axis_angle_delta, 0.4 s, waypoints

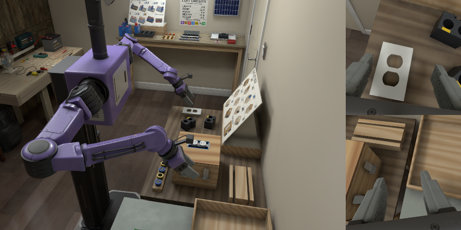R 478 -336 235, 61 20 -77, 30 -95 0, 50. L 427 411 107, 62 0 -79, -1 -100 0, 88. Base. Camera 493 -1071 934, -10 84 -54, 99 13 1

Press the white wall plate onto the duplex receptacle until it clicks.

right position: 0.1 -0.1 -0.1; rotation: 0.22 0.80 -0.55 0.1
left position: -1.0 1.6 -1.5; rotation: 0.00 -0.09 -1.00 2.8
